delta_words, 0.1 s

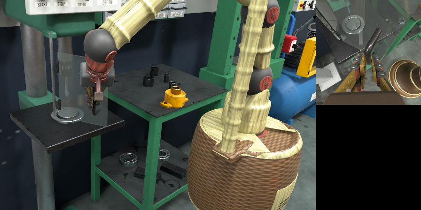R -167 432 908, -16 81 57, 96 0 27, 11. Camera 667, 4 43 90, 100 -9 0

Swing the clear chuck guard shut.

R right 14 up 1 away 32 ccw 9 close 11
